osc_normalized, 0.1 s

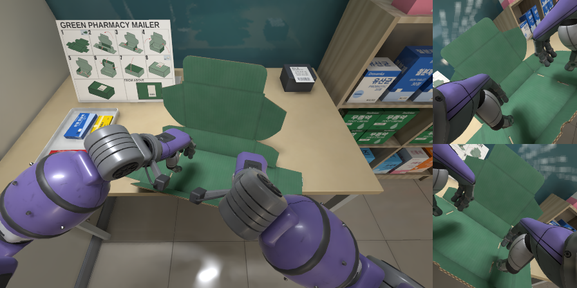R 365 -28 111, 10 -1 -99, 99 -13 10, 31, tips 15 25 124, 21 70 126, 4 71 125, -13 72 122. L 405 129 111, 9 -4 -100, -91 39 -10, 31, tips 15 -24 124, 21 -69 125, 4 -71 125, -12 -72 122. Base. Head 7 53. Camera 144 9 546, 60 7 -79, 12 -99 0

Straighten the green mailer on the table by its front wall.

[0.000, 0.000, 0.000, 0.000, 0.000, 0.000, 0.30, 0.000, 0.000, 0.000, 0.000, 0.000, 0.000, 0.000, 0.000, 0.000, 0.000, 0.000, 0.000, 0.000, 0.000, 0.000, 0.000, 0.000, 0.000, 0.30, 0.000, 0.000, 0.000, 0.000, 0.000, 0.000, 0.000, 0.000, 0.000, 0.000, 0.000, 0.000, -0.049, -0.009, 0.021, 0.000, 0.000]
